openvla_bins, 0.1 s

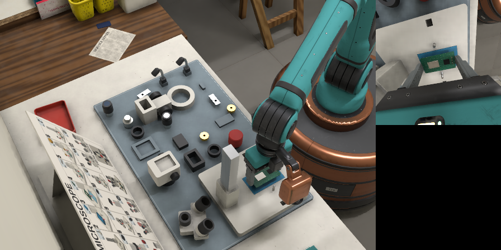R 199 125 1305, 2 60 80, 86 -42 29, 79. Camera 1183, -2 -59 -80

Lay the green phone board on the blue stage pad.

128 129 130 128 128 128 170
